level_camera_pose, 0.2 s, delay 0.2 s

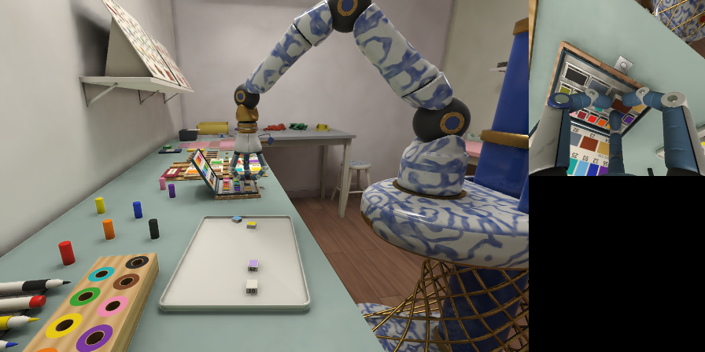R -53 240 764, -1 100 0, 14 0 -99, 18, tips 0 -16 131, 16 7 133, -16 7 132. Base. Camera 277, 0 29 96, 100 0 0
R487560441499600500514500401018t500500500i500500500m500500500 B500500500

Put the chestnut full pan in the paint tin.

R486562442499600500514500401004i495499498m505500498
